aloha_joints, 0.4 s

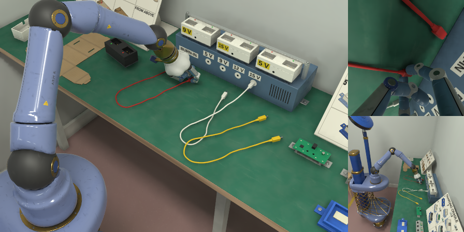R joints -35 41 -41 97 30 23 2, 667 6 11, 48 -18 -86, 81 -28 51, 18, tips 0 28 103, 11 2 142, -11 1 142. Torso joints 417. Base. Camera -146 -605 877, 53 45 -72, 64 -77 -1
[-0.610, 0.724, -0.714, 1.688, 0.525, 0.406, 0.042, 0.12, 0.000, 0.028, 0.103, 0.011, 0.002, 0.142, -0.011, 0.001, 0.142, 0.417, 0.000, 0.000, 0.000]

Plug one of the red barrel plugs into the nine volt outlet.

[-0.604, 0.714, -0.711, 1.688, 0.520, 0.410, 0.031, 0.10, 0.000, 0.028, 0.101, -0.008, 0.000, 0.131, 0.009, 0.000, 0.130, 0.417, 0.000, 0.000, 0.000]
